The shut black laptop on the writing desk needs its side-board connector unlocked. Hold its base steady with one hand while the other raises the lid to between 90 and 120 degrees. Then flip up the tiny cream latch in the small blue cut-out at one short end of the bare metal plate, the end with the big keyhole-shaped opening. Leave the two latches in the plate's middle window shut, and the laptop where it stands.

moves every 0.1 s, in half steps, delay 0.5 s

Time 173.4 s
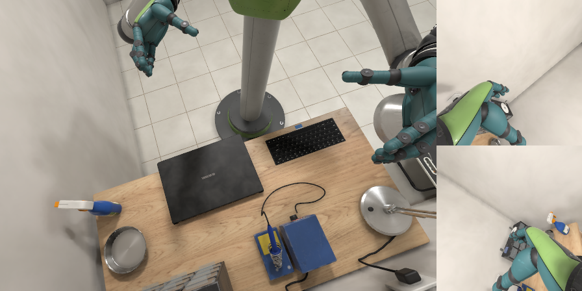C570 R471584333554497416416508446096t515488623i521606624m504606625r487607622l472604602e415647413 L547570287401500483483510598096t515512623i521394624m504394625r487393622l472396602e629640357

hold
Rt507504501i500503499m500501500
Rt537527501i501509496m500509499r500504499
Rt557557487i503525486m500522495r499513495l497504497
Rt549581466i505530479m500538483r497528485l494509493
Rt509586453i504527478m500535479r496530480l490516486
Rt486560464l491516485
Rt480530481i501505495r498509492l495508492
Rt489509496i501502497m501500500l498502497
Rt494497506i502494505m501470520r500488510l499498501
Rt491489514i502484512m501415515r503439521l502474513
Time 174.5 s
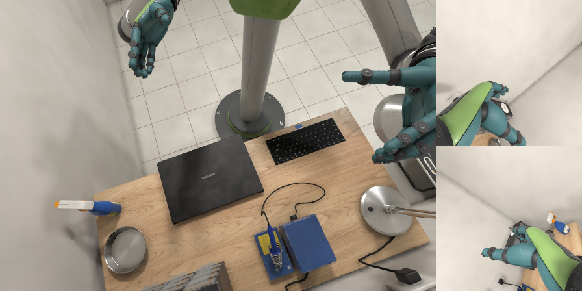C570 R471584333554497416416508446073t574542611i524628613m504631619r486622616l469607601e415647413 L547570287401500483483510598096t515512623i521394624m504394625r487393622l472396602e629640357

Rt484482516i503482513m501395473r506402492l511434504
Rt477481515i502481510m501426443r506416449l516424471
Rt482491505i501489504r503460440l511452451
Rt491495502i500494501l507486464
Rt498498498i500497500m500500493
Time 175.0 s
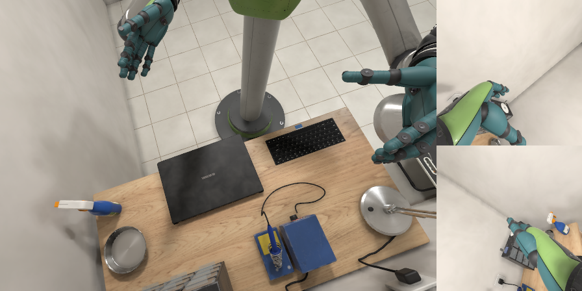C570 R471584333554497416416508446025t559601577i527636605m504644611r483640603l462617592e415647413 L547570287401500483483510598096t515512623i521394624m504394625r487393622l472396602e629640357

Rt500497500i500501499m500501495l501501495
Rr500500499l500501496 Lm500502500
Rt500499500m500501498l500501497 Li498500500m500519499r500511501l500502501
Li496500500m500544485r500542494l502524507
Li495500500m502554462r502563467l506554496
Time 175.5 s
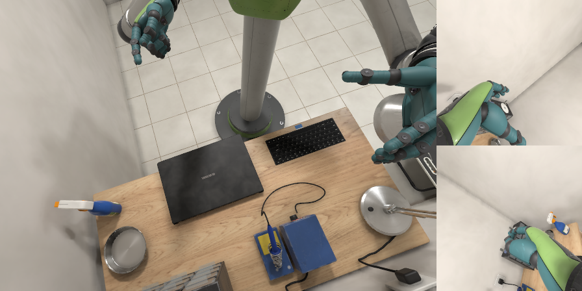C570 R471584333554497416416508446000t534581595i529609622m506539570r490537564l477536564e415647413 L547570287401500483483510598096t515512623i521394624m504394625r487393622l472396602e629640357

Lm502540457r503550448l507560468
Li498500500m502517470l505537455
Ll501510466
Lm500501494l500500486
Li500501500m500500495r500499495l500499494
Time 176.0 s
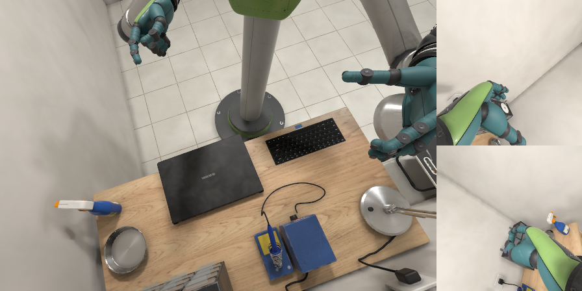C570 R471584333554497416416508446000t533578594i529610621m506540564r490538559l478537555e415647413 L547570287401500483483510598091t515512623i519395624m504417622r487411622l472403606e629640357

R496518491503498507500 L492510523498506496500t500496501i500504501
R490546475508498517500 L481526564494516494500t500486503i500513503m500500497r500500496l501500497
R487566465510496525500 L474536590494522491500t500498501i500501501m500499500r500500499l500500499
R487570465511496528500e476494542 L472538596492524490500t500501500i500499500m500500501
R488570471512494526500e475490539 L471540593492524490500m500500501
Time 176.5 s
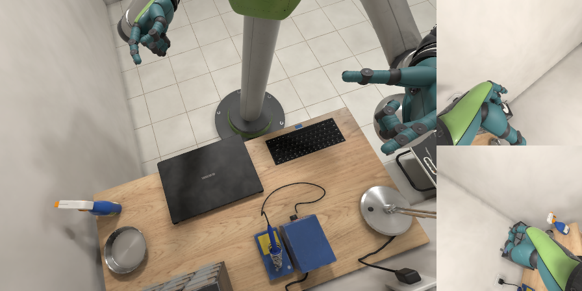C570 R471584333554497416416508446000t533579594i529610621m506540564r490538559l478537555e415647413 L547570287401500483483510598072t515512623i515395624m506457578r490461570l478462563e629640357

R489568476512494526500e479490534 L471544590490524489500i499500500
R491568485510494525500e481490533 L468550587490526489500t500496501i500504501
R493566488510492525500 L469558582491526487500t500483503i500518503m500500498r500499498l501500498
R494566494510492525500 L469566575490526486500t500496500i500503500m501500500r500499500l501500500
R497566498509492527500 L469572568488526485500i500499499m500500501r500500501
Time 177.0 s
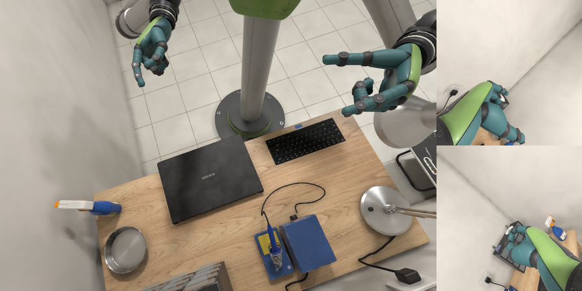C570 R469597326555511418417498444000t533579594i529610621m506540564r490538559l478537555e411647420 L542577304400505497497516599064t515507624i515400625m506456574r490460566l479461559e635644364

R498566503509490527500 L469580561487526487500t500505498i500495498m500500501l500500501
R500564507508488524500e483484527 L471588550487526487500t500500499i500500499
R501564510508488524500e484484525 L470596536485524486500t500497500i500503500
R501564513507490526500e487488525 L472602522484522485500t500496500i500504499
R503564518507490526500 L475602510483522486500t500496500i500504498
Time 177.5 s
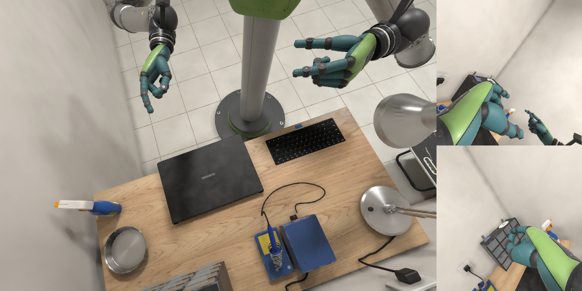C570 R466616322555533423423484438000t533579594i529610621m506540564r490538559l478537555e406644429 L534592328403516518522523595049t515497626i515411627m506457573r490460565l479461558e641648375

R505562522507488526500 L478602500481520485500t500496499i500504495
R507562523507488526500 L480602490480518487500t500496495i500505492
R508564524508488524500 L482604484479518489500t500495492i500504492
R509564527508488524500 L483604478476516489500i500504492
R509564530507488526500 L483606475473516490500t500496492i500504493
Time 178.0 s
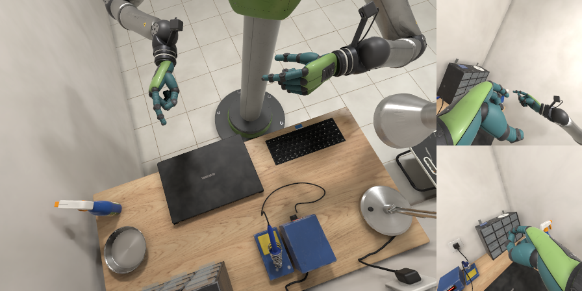C570 R466634324552551432435472429000t533579594i529610621m506540564r490538559l478537555e402641436 L527617341412531536545531584052t515500625i515409626m506457574r490460566l479461559e641654384

R511562531506488525500e498498515 L486600474469514492500t500493496i500503500
R513564532506488525500e498498511 L488598474467514493500t500484496i501512498m500500497r500500498l500500498
R515566533507488526500 L488594478465514495500t499496498i500502499m500500499r500500499l500499500
R515566533507488526500 L487584483464514496500t500492499i501508496m500500498r500500498l500500499
R516566534507490526500 L489574491463514498500t501488497i502512495m500500497r500500497l500500498
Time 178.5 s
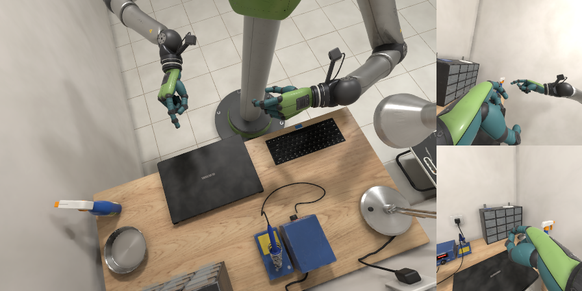C570 R468651330545566440450464422000t533579594i529610621m506540564r490538559l478537555e401640442 L522643339422546543561539569041t516492619i515417616m506457574r490460566l479461559e633662387

R516566534507490526500 L490568496463512498500t500504500i499497500m500500501r500500501l500500501
R517566532509490527500 L491560504464512501500t500511498i498489502m500500503
R520568532509490527500 L492552509464512501500i498487502
R523570531510492525500e516522494 L493544515463510502500
R521572530510492525500 L493538522465510504500
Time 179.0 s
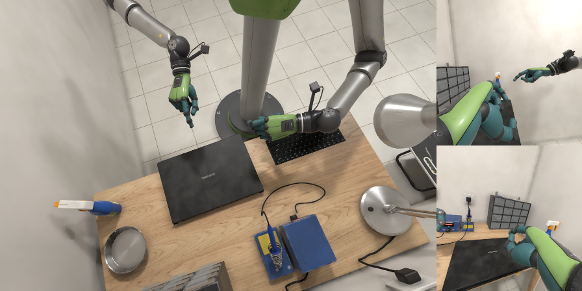C570 R471670340532580450470458414000t533579594i529610621m506540564r490538559l478537555e401641446 L518672332431563536572554544025t515481612i516426611m506457573r490460565l479461559e622669387

R522570526510492525500 L492536523465510504500
R523572524512494526500 L492536523465508504500
R517552518509496520500 L494528517475506503500
R508524510 L497512508487504501500
hold
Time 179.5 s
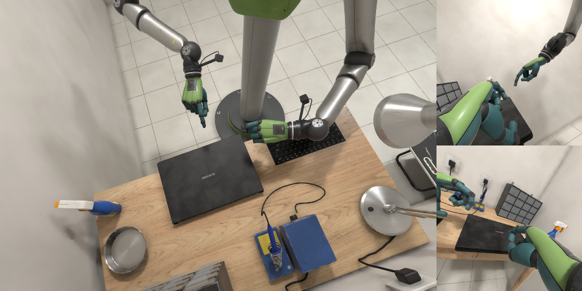C570 R475690349515590459488460409000t533579594i529610621m506540564r490538559l478537555e405647446 L516688333434572520575565515033t515486610i515420611m506456574r490460566l478461560e616673390

hold
R502502497 L498502499
R506512487 L490518496
R511520476 L483536494
R511524471e515514476 L481538493
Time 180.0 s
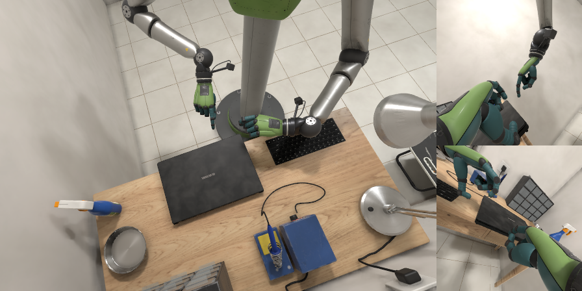C570 R479704354500594466499466406000t533579594i529610621m506540564r490538559l478537555e411654445 L514695337432573507573568493034t515487610i515420611m506456574r490460566l478461560e614675396

R509522475 L484532492
R507518481 L485524493
R506512487 L488518497
R503506492 L494510498500500500500
hold
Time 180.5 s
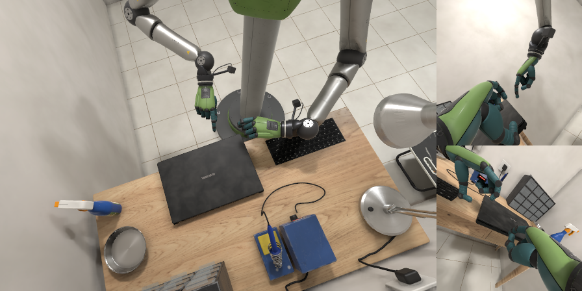C570 R480706353500594466499466406000t533579594i529610621m506540564r490538559l478537555e413656443 L513698337432573506573568493034t515487610i515420611m506456574r490460566l478461560e611676395

R500500500 L500500500
hold
hold
R500502500500498500500
R501504498
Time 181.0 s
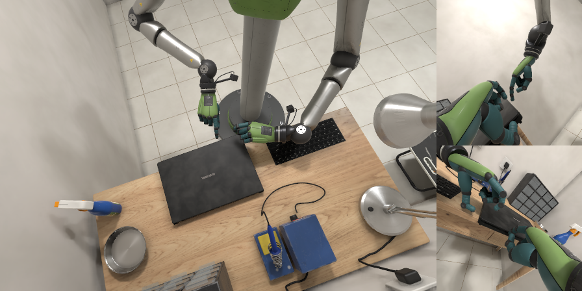C570 R482711347500594466499466406000t533579594i529610621m506540564r490538559l478537555e415658439 L509705335432573507573568493034t515487610i515420611m506456574r490460566l478461560e607677394

hold
R502502497
R500504496
hold
R501502498
R502502497
R502502497
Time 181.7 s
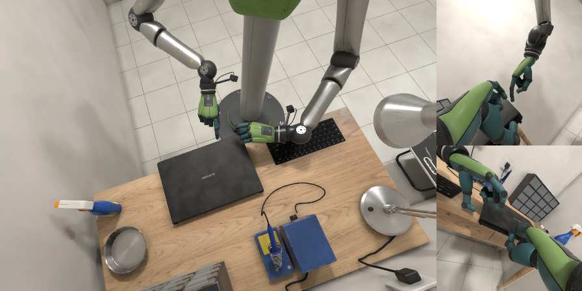C570 R483712347500594466500466406000t533579594i529610621m506540564r490538559l478537555e416658439 L509705335432573507573568493034t515487610i515420611m506456574r490460566l478461560e607677394

R502502497
R502502497
R502502497
R500502496
R500500500
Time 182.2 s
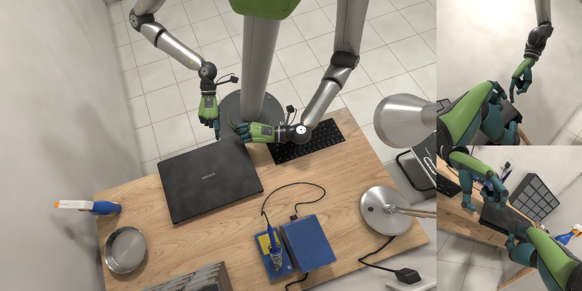C570 R483713346500594466500466406000t533579594i529610621m506540564r490538559l478537555e416659438 L509705335432573507573568493034t515487610i515420611m506456574r490460566l478461560e607677394

hold
hold
hold
hold
hold
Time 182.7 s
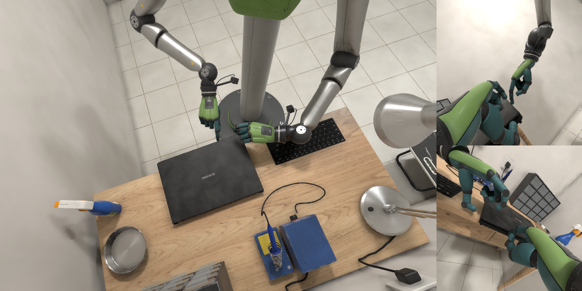C570 R483713345500594466500466406000t533579594i528608622m506540564r490538559l478537555e417659438 L509705335432573507573568493034t515487610i515420611m506456574r490460566l478461560e607677394

hold
hold
R500502500
R500504500
R500504500
R500504500
Ri501501500
R500502500
Ri501502500
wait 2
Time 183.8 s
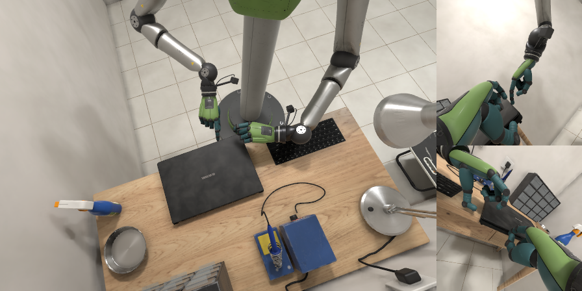C570 R483713345500594466500466406000t533579594i529609621m506540564r490538559l478537555e417659438 L509705335432573507573568493034t515487610i515420611m506456574r490460566l478461560e607677394

Ri501503499
R499502497 L498502499
Ri500502499
L497502498
R500502500i500502499 L497502498
Ri500503499 L496502500
R500504500 L496502500
Ri500503499 L497502498
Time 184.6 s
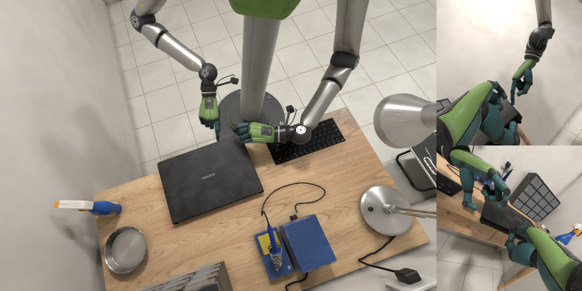C570 R483714345500594466500466406000t533579594i529610622m506540564r490538559l478537555e417660438 L509706335432573507573568493034t515487610i515420611m506456574r490460566l478461560e606677394

Ri500503498 L497502498
Ri500503498 L497502498
Ri500502499 L497502498
Ri499500500 L497502498
R499502497 L496502500
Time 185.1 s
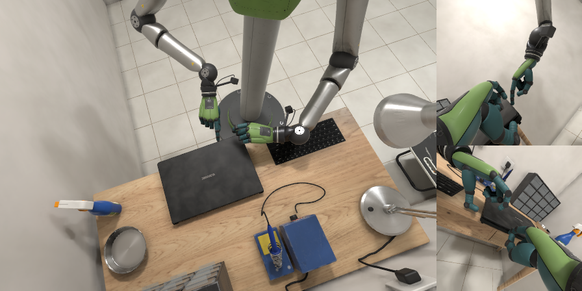C570 R483714345500594466500466406000t533579594i529611621m506540564r490538559l478537555e417660438 L508706335432573507573568493034t515487610i515420611m506456574r490460566l478461560e605678394

Ri500499500 L496500500
Ri500499500 L497500498
R500504500 L497502498
L496502500
R500502500i500499501 L496500500
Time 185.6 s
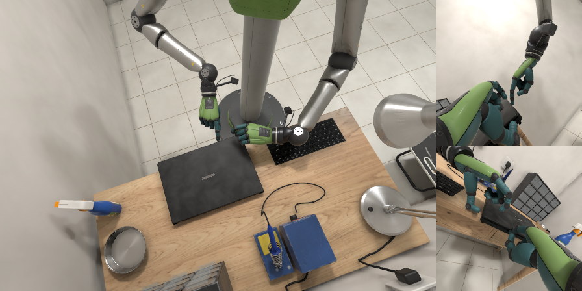C570 R483714345500594466500466406000t533579594i529612621m506540564r490538559l478537555e417660438 L507707334432573507573568493034t515487610i515420611m506456574r490460566l478461560e604678393

R500502500 L497500498
L497502498
R500504500i500499501 L497502498
L497502498
L500500500
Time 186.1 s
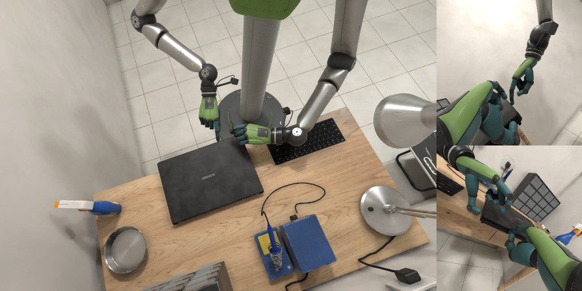C570 R483714345500594465500465406000t533579594i529611620m506540564r490538559l478537555e417660438 L506707334432573507573568493034t515487610i515420611m506456574r490460566l478461560e604678393

Ri500500499
Lt499499500
Ri500499500
Ri500498501
hold
hold
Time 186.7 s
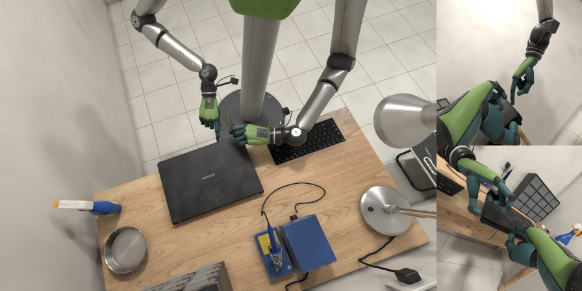C570 R483714345500594465500465406000t533579594i529610622m506540564r490538559l478537555e417660439 L505707334432573507573568493034t516487610i515420611m506456574r490460566l478461560e603678393

Ri500498501 L498500499
hold
Ri500497501 L497500498
Lt499500499
hold
L498498499
L500496500
L498496499t499499500
L498498499
L498498499t499498500
L498496499
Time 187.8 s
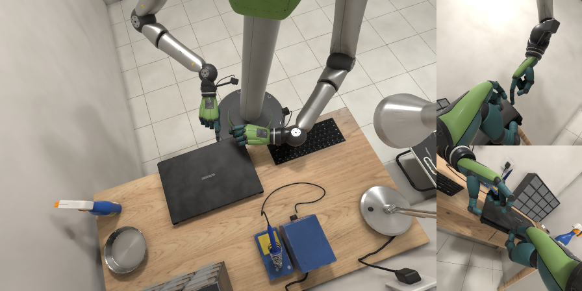C570 R483714345500594465500465406000t533579594i529610621m506540564r490538559l478537555e417660439 L505707334432573507573568493035t516487609i515420611m506456574r490460566l478461560e603678392

Ri500497501
L498496499
L500496500
hold
L498494499
hold
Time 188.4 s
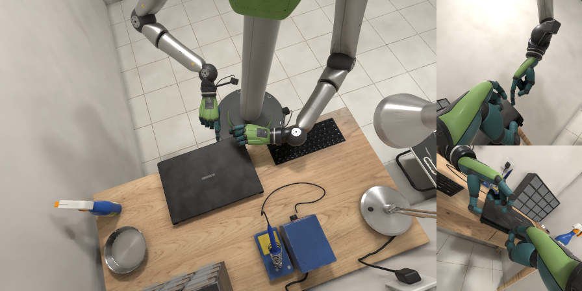C570 R483714345500594465500465406000t533579594i529610621m506540564r490538559l478537555e417660439 L505706334432573507573568493035t516487609i515420611m506456574r490460566l478461560e603678392

L498494499
L498492499t499497498
L498492499
L500492500
L500492500t499497498
L500492500
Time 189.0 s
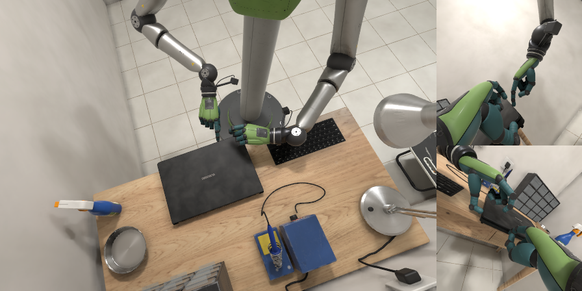C570 R483714345500594465500465406000t533579594i529610621m506540564r490538559l478537555e417660439 L505705334432573507573568493035t515488610i515420611m506456574r490460566l478461560e603678392

L498490499t500497498
hold
Lt500496498
Ri500497502
Lt501496497
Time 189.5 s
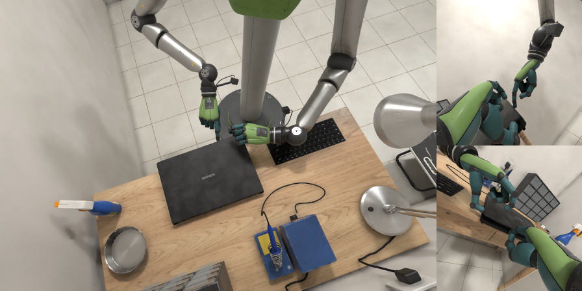C570 R483714345500594465500465406000t533579594i529610621m506540564r490538559l478537555e417660439 L505704333432573507573568493035t515488610i515420611m506456574r490460566l478461560e603678392

L500496500
R500502500i500496501 L500488500
L500478500t501498498
R500504500 L499466497t502498499
Ri500498500 L500458496
L503450492
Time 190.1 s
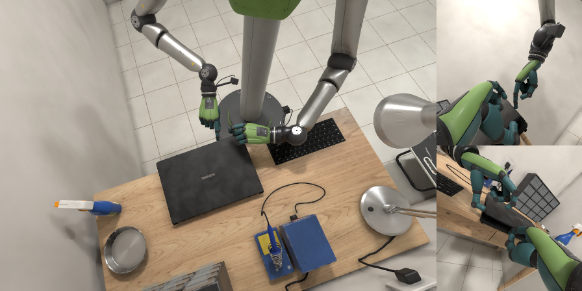C570 R483714345500594465500465406000t533579594i529610622m506540564r490538559l478537555e417660439 L505703333432573507573568493034t516487609i515420611m506456574r490460566l478461560e604677392

Ri501499500 L504448490t500498499
R502502501 L504454490
L504466490t500499499
R502504501 L502480494t499499499
L501492498
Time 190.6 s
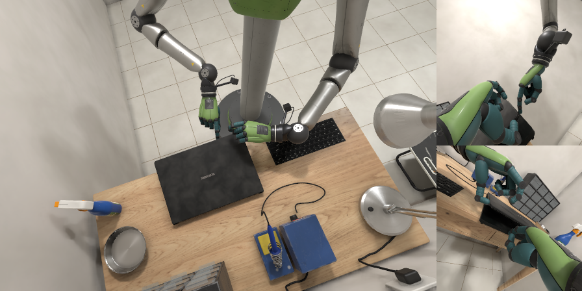C570 R483714345500594465500465406000t533579594i529609622m506540564r490538559l478537555e417660439 L504697333432573507573568493033t518486609i515420611m506456574r490460566l478461560e605677391

hold
R500502500i500498501
R500500500
R502492501502500501500 L508500503t498497499
R504484500 L511502505
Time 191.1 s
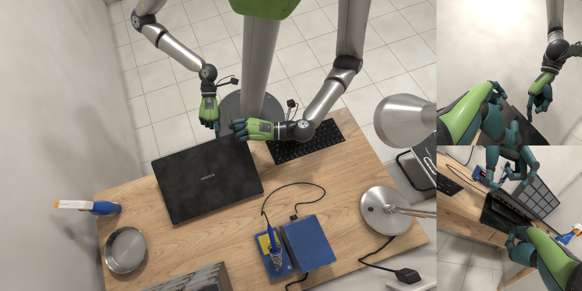C570 R483714345500594465500465406000t533579594i529609621m506540564r490538559l478537555e417660438 L505687331432573507573568493034t519487609i515420611m506456574r490460566l478461560e607675387

R512488493497500501500i500501500 L508512510
R520496487494500501500 L500524512t498500500
R527502484493500500500 L488522507t499501501
R527504484493500500500 L480512502t499502501
R519510489 L474504496
R514514492497500501500 L473500494
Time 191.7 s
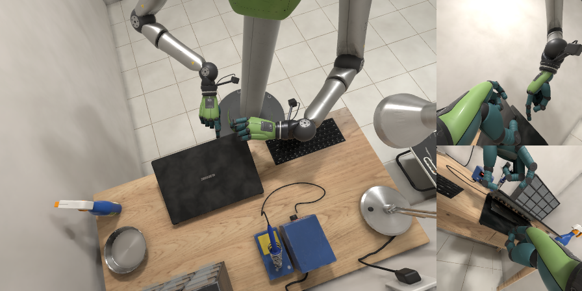C570 R484712345500594465500465406000t533579594i529608622m506540564r490538559l478537555e417660438 L507687331432573506573568493032t517485608i515420611m506456574r490460566l478461560e608675388

R508512495 L482498495
Ri500501499
hold
Ri500499500
hold
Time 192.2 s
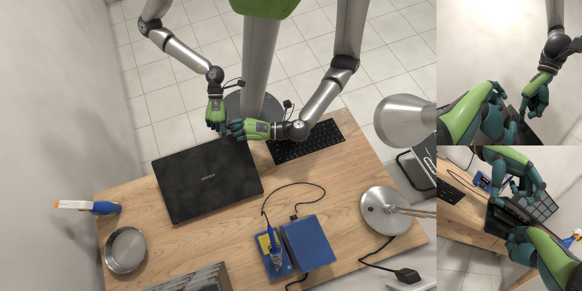C570 R489713341500592461500461408000t533579594i529610622m506540564r490538559l478537555e423664436 L503691332432573507573568493034t515487609i515420611m506456574r490460566l478461560e605676389

R500504500
R500506500
R502508501
Ri500498501
R500506500 L500500500
Ri500496502
hold
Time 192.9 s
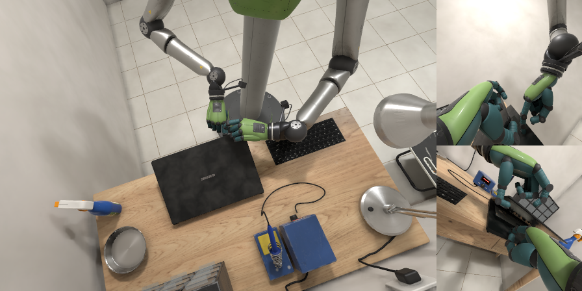C570 R490715341500592460500460408000t533579594i529611621m506540564r490538559l478537555e424665436 L501690332432573507573568493034t515487609i515420611m506456574r490460566l478461560e603676388

hold
Ri501495502 L504468486501492503500
R500508500 L509436470501484506500
L513422461500478507500
L515422458498476506500
L517426454498474506500t499498499
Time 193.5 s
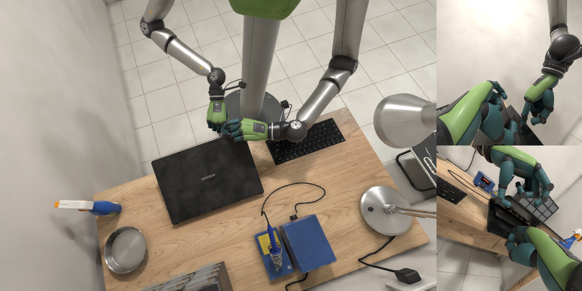C570 R490715341500591459500459409000t533579594i528612621m506540564r490538559l478537555e424665436 L501690332432573507573568493034t515487609i515420611m506456574r490460566l478461560e603676388

L519430448498474506500
R499508502 L521436445497476508500t499497499
Ri499494502 L523442441497476508500
L524448437500476504500
Ri499493502 L525452435499476502500
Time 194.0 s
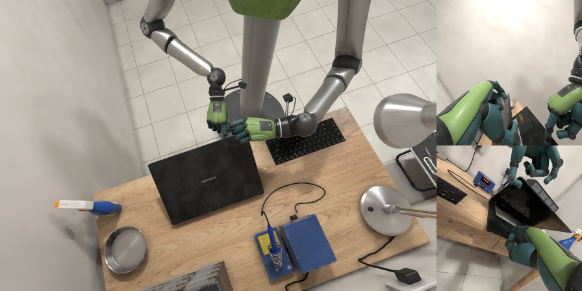C570 R491715340500591459500459409000t533579594i529612621m506540564r490538559l478537555e425665436 L503674323428570495570572505036t516488610i515420611m506456574r490460566l478461560e606675387

R499508502i499492503 L525458431499474502500t498498498
Ri498491503 L526464429499474502500t497498498
Ri498490503 L527472427498476499500
L526478429498478499500
Ri498490503 L523486441500482500500
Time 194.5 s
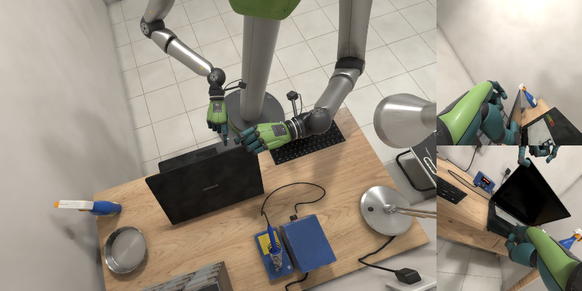C570 R491715340500591459500459409000t533579594i530613620m506540564r490538559l478537555e425665436 L509659306427565478562576520034t517487610i515420611m506456574r490460566l478461560e607673383

L520490451500484500500
L516494456498486499500t497499500
Ri498490504 L514498459499488497500
L515498462501488498500t496499500
Ri498489504 L515500462500488500500
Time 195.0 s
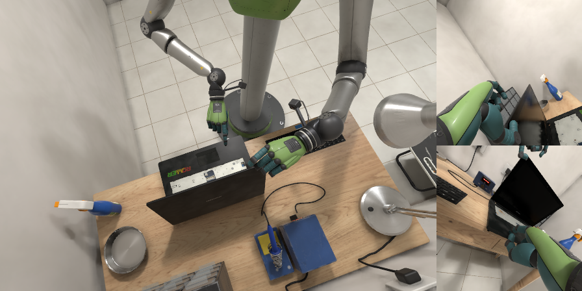C570 R491715340500591459500459409000t533579594i529612620m506540564r490538559l478537555e425666436 L516651287433564462555577532033t517486609i515420611m506456574r490460566l478461560e606670376

Ri499488504 L516502460500488500500t496500500
L517504459500488500500
L516506460498486499500
R498510503i498488504 L514506464498488499500
L507504478t497501500
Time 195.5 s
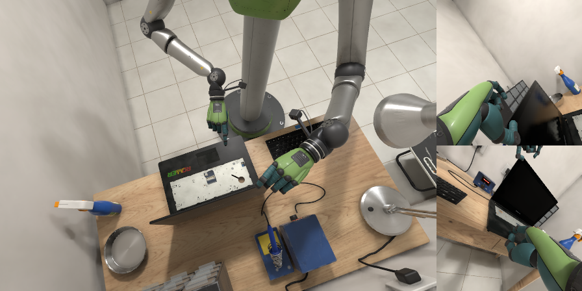C570 R491715340500591459500459409000t533579594i529612621m506540564r490538559l478537555e425666436 L520649276438565455552576539033t516486609i515420611m506456574r490460566l478461560e603669372

Ri498487504 L504500490500498500500
Lt498501501
Lt499501501
L498502503t500501500
Ri498487504 L493500529500508500500
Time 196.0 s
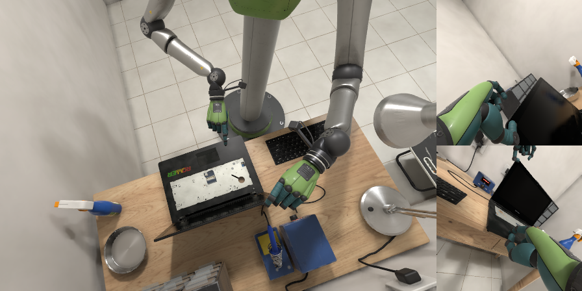C570 R491715340500591459500459409000t533579594i529611621m506540564r490538559l478537555e425666436 L524650265444564447546577544033t514486609i515420611m506456574r490460566l478461560e600667370

L486500555501512498500t501502503i500498503
Ri498486504 L482512562505498496500
R498510503 L479530555510482495500t501502504i500498504
L479538548513470494500t501502503i500498503
L483540541513466494500t501502503i500498503e419542574
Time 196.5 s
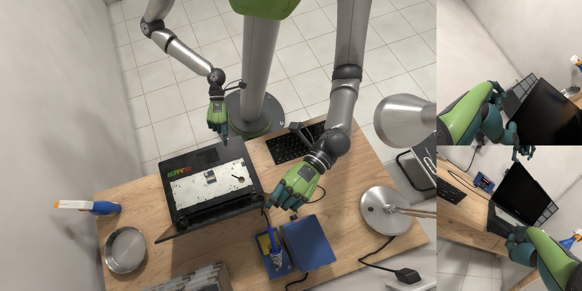C570 R491715340500591459500459409000t533579594i529611621m506540564r490538559l478537555e425666436 L524650265444564447546577544034t514487609i515420611m506456574r490460566l478461560e600667369

L484540537513466494500t500501503i500498503e429530566
L484540537513466494500t500502503i500498503e433520564
L481542538514464492500t500503505i500497505e431516563
L482542536514464492500t500502503i500498503e432510559
L482540536512466493500t501502505i500498505e437504555
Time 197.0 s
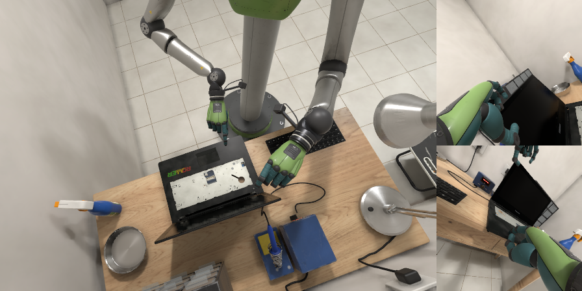C570 R491715340500591458500458409000t533579594i529610621m506540564r490538559l478537555e425665436 L520657280453570447543571555039t515490614i515416616m506456574r490460566l478461560e593676382

L483536534512468493500e452500543
Ri498486503 L490522520508480495500e500500504
R498508503 L497506505502492497500t499501501e549502467
Le572498446
R498510506i497486504 Le575492441
